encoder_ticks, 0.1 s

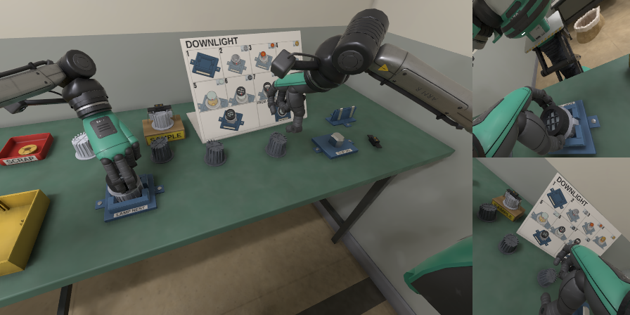R joints 55 75 -31 126 -116 82 -137, 479 -281 1021, 3 -1 -100, 100 1 3, 37, tips 15 11 112, 15 82 112, 6 44 74, -10 40 66, -21 39 59. L joints 98 16 -96 53 126 -105 -120, 515 79 924, 0 -1 -100, 94 34 0, 54, tips 16 -12 124, 25 -81 125, 6 -82 125, -10 -43 56, -22 -42 51. Torso joints 229. Base. Camera 143 -32 1285, 67 -29 -69, -36 -93 5
2670,2898,1699,3486,730,2977,486,37,15,11,112,15,82,112,6,44,74,-10,40,66,-21,39,59,3167,2234,953,2654,3478,854,678,54,16,-12,124,25,-81,125,6,-82,125,-10,-43,56,-22,-42,51,229,0,0,2048

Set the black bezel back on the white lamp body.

2670,2898,1699,3486,730,2977,486,37,15,12,111,15,82,113,6,44,74,-10,40,65,-21,39,59,3166,2233,953,2651,3476,851,671,57,16,-10,124,25,-83,125,6,-83,125,-11,-42,56,-21,-41,52,229,0,0,2048
